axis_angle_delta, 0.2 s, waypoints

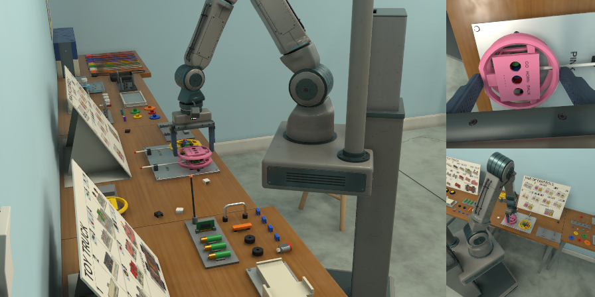R 396 127 59, 0 1 -100, 86 51 0, 102. Base. Camera -94 1601 674, 24 -90 -37, -97 -25 -3

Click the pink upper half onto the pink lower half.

position: 0.0 0.0 -0.1; rotation: -0.01 0.11 -0.99 0.1; gripper: 9.3
